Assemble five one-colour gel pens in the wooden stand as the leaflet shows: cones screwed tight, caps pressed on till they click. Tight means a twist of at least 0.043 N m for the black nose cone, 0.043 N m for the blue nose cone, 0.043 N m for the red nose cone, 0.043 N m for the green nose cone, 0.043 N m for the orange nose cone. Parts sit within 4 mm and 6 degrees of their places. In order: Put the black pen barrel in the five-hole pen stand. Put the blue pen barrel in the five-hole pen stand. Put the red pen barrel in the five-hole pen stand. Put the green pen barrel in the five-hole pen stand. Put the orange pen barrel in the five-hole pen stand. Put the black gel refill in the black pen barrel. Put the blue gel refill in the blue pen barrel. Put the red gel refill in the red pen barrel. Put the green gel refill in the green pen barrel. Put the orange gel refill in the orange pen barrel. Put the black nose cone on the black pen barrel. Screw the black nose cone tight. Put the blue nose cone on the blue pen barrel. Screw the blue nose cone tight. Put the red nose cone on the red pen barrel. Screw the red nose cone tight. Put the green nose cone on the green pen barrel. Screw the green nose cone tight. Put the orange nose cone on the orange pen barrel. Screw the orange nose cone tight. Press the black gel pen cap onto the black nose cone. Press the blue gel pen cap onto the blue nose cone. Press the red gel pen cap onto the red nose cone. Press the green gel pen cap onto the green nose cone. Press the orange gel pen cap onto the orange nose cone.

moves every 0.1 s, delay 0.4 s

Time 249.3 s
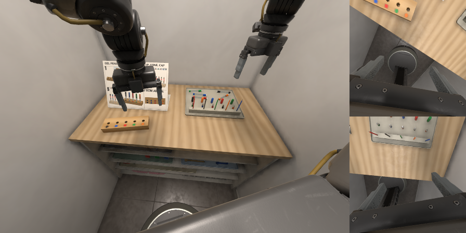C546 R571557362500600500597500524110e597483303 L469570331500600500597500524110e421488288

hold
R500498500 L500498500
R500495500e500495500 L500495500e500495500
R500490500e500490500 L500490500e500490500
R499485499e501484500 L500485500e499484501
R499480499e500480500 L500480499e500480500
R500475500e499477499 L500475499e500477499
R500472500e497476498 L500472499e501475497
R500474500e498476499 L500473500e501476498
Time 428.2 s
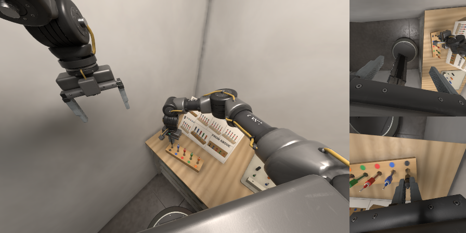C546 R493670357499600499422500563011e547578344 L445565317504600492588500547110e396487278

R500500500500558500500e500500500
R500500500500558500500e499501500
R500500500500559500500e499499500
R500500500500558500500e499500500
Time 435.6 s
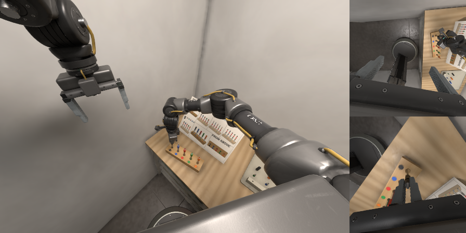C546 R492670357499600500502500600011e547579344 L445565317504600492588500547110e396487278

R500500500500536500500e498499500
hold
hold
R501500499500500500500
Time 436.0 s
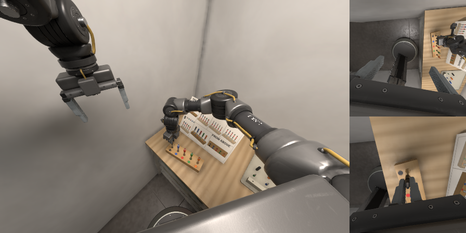C546 R492670357500600501574500567011e547578344 L445565317504600492588500547110e396487278

hold
hold
R500500500
R500500500500500500515
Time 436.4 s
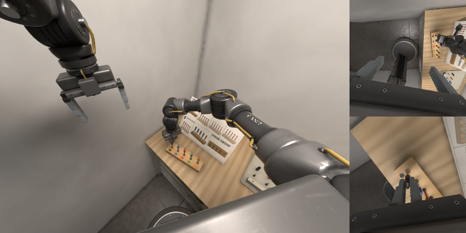C546 R492671357500600501587500549011e547578344 L445565317504600492588500547110e396487278

R500500500500500500508
hold
hold
R500500500500488500500
R500500500500466500500
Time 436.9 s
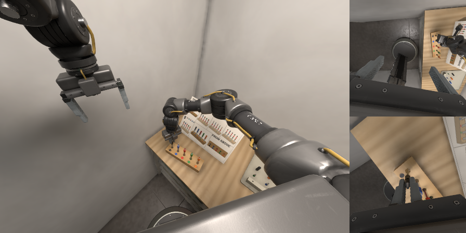C546 R493671357499600501587500549011e547578344 L445565317504600492588500547110e396487278

R500500500500449500500
R500499499500443499500
R500499499500441500500e493484503
R500500500500441500500
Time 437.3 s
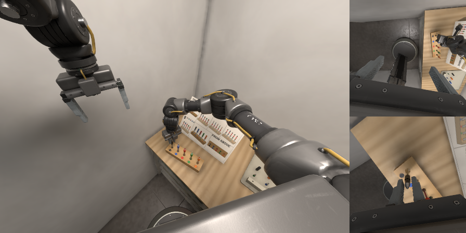C546 R493671357499600501581500559019e547577344 L445565317504600492588500547110e396487278

R500500500500441500500
R500500500500443500500
R500499500500443500500e492483501
R500499500500442500500
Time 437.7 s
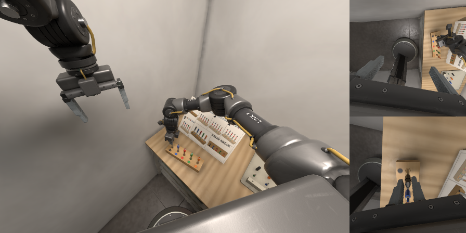C546 R493671357499600500514500599019e545572345 L445565317504600492588500547110e396487278

R500499500500442500500
R500500499500441500500
R500500500500442500500e494490499
R501500500500443500500e496496500
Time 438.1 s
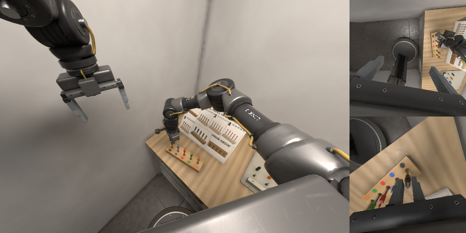C546 R492671357499600500438500578019e541566346 L445565317504600492588500547110e396487278

R501500500500442500500e497498500
R500500499500442500500e499501500
R500500500500441500500e499501500
R500500500500443500500e499500500
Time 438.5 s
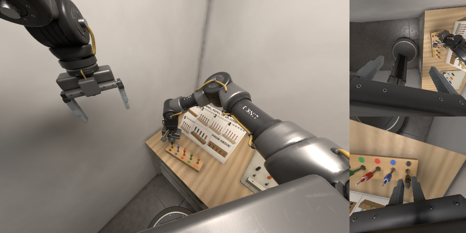C546 R493671357500600499400500507019e539562346 L445565317504600492588500547110e396487278

R500499500500442500500e499499500
R500500500500442500500e500501500
R500500500500442500500e499500500
R500500500500441500500e499499500
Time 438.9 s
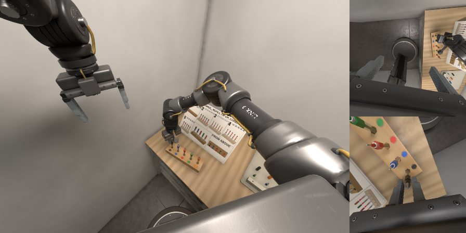C546 R493671357501600500426500432019e538561346 L445565317504600492588500547110e396487278

R500499500500442500500e503500500
R500500500500442500500e503501500
R501500500500454500500e503504501
R500500500500476500500
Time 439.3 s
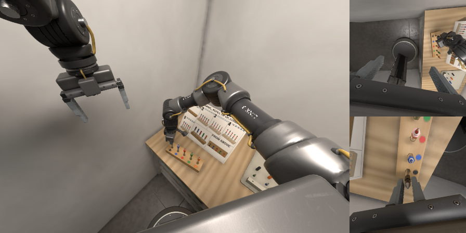C546 R493671357501600500499500400019e538561345 L445565317504600492588500547110e396487278

hold
R500500500500499500500
R500500500500500500489
hold
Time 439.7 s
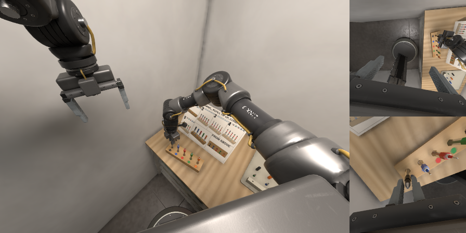C546 R493670357501600501564500423019e539562346 L445565317504600492588500547110e396487278

hold
hold
R500500500500512500500
R500500500500532500497
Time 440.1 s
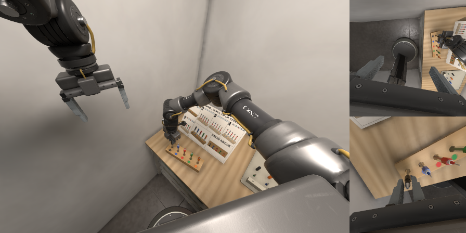C546 R493670357501600501566500425012e539562346 L445565317504600492588500547110e397486278

R500500500500548500497
R500500500500554500500
R500500499500555500500
R500500500500555500500
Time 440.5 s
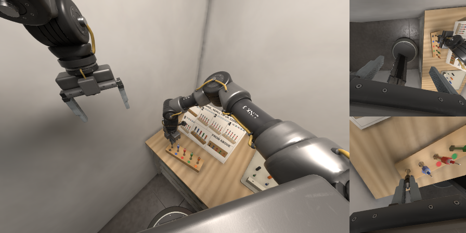C546 R493670357501600501557500418011e540563346 L445565317504600492588500547110e396487278

R500500500500555500500
R500500500500555500500
R500500500501555500500
R500500500501555500500
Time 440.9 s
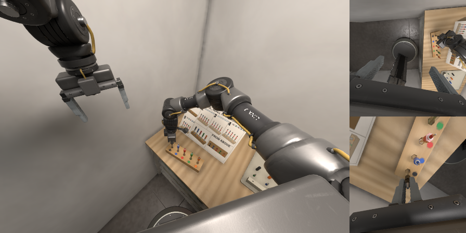C546 R493670357501600500486500401011e543569345 L445565317504600492588500547110e396487278

R500501500500554500500
R500501500500556500500e503509498
R500501500500556500500e502503499
R500500500501555500500
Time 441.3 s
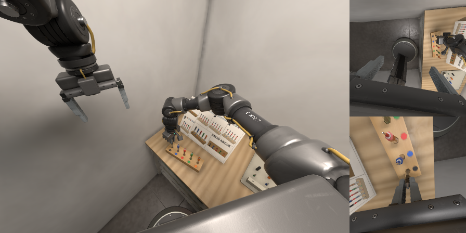C546 R493670357501600500421500439011e545575345 L445565317504600492588500547110e396487278

R500500500500555500500e501500500
R500500500500555500500
R500500500500555500500e499497501
R500500499500554500500
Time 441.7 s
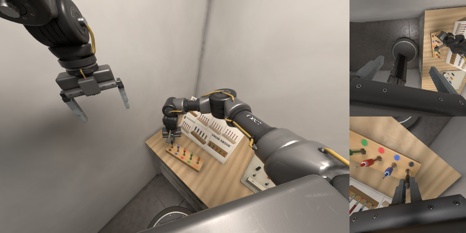C546 R493671357500600499401500512011e547578344 L445565317504600492588500547110e396487278

R500500500500555500500e500497501
R500500500500555500500
R500500500500543500500e500500500
R500500500500524500500
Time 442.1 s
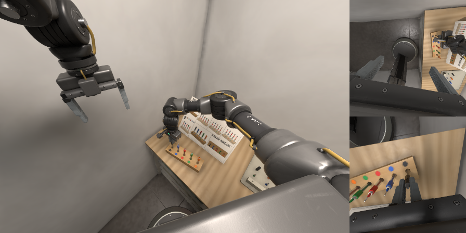C546 R493671357499600499430500571011e547579344 L445565317504600492588500547110e396487278

hold
hold
hold
R500500500500514500500
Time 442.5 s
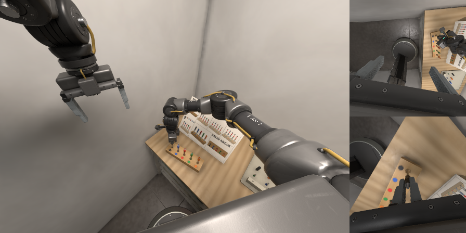C546 R492671357499600500499500600011e547579344 L445565317504600492588500547110e396487278

R500500500500529500500e500499500
R501500500500536500500
R500500500500537500500e499497501
R500500500500537500500e499497501
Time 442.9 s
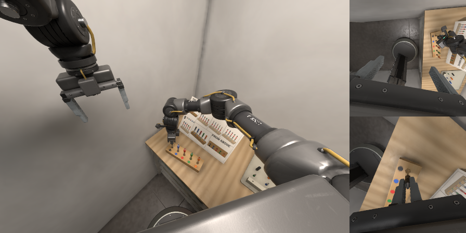C546 R492671357499600500502500600011e547579344 L445565317504600492588500547110e396487278

R500500500500536500500
R500500500500497500500
hold
hold
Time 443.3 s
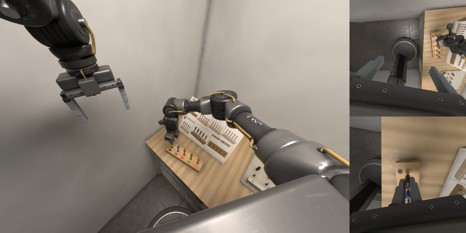C546 R493671357499600500544500590011e547579344 L445565317504600492588500547110e396487278

hold
hold
R500500500500515500500
R500500500500528500500
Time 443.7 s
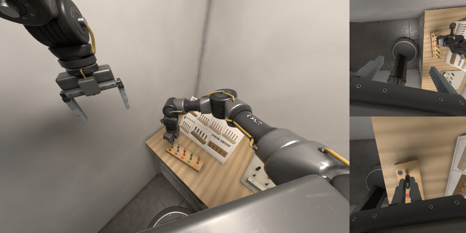C546 R492671357500600500554500584011e547578344 L445565317504600492588500547110e396487278

R500500500500524500500e501503499
R500500500500509500500
R500500500500492500500e498491502
R500500500500483500500
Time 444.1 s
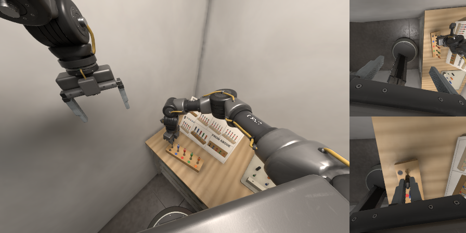C546 R492671357500600500564500577011e547579344 L445565317504600492588500547110e396487278

R500500500500485500500
R500500500500494500513 L500500500
hold
R500500500500500500500
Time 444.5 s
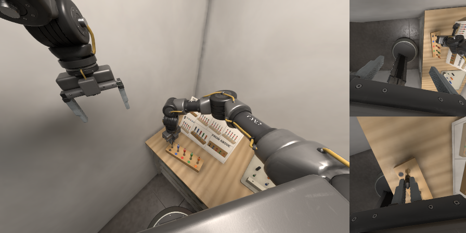C546 R492671357500600500569500572011e546577344 L445565317504600492588500547110e396487278

hold
hold
hold
R500484500
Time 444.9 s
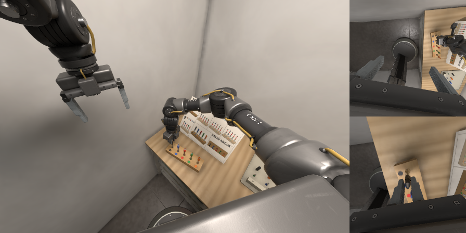C546 R493671357500600500562500578024e546577344 L445565317504600492588500547110e396487278

R503470499500499500500e507475506
R514467496500492500500e517467508
R527475491500484500500e529471507
R542485487500478500500e541480505
R552492485499476500500e551489501
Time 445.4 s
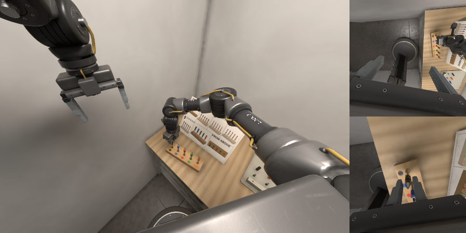C546 R492667357500600500562500578024e547572345 L445565317504600492588500547110e396487278

R557498483499475500500e553493498
R557501482500475500504
R556504480500475499500
R555504481499475499497
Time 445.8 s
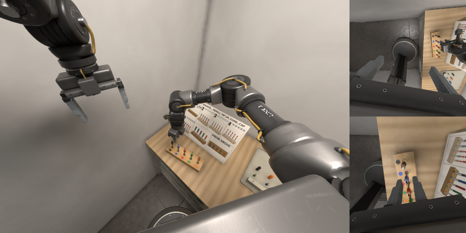C546 R502658354499600501546499589024e558564348 L445565317504600492588500547110e397487278

R555506480499475500500
R555508480499476500500
R555509479500476500500
R555509479500475500500e549498475
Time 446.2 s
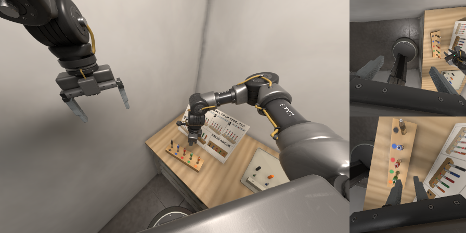C546 R525658347499600501513499599028e579562345 L445565317504600492588500547110e396487278

R554509478500475500500e549499471
R553509478500475499500e547501468
R553510478500475499500e548503463
R553510478500476500505e546500459
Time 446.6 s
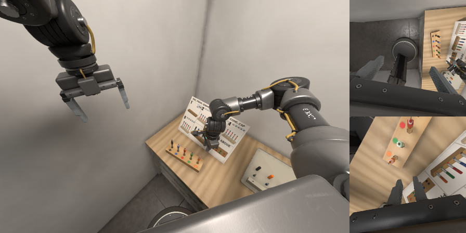C546 R547661339499600500478500598025e601563338 L445565317504600492588500547110e396487278

R552511477500476500500
R554511477500475500500
R553512476500475500500
R552512476500475500500
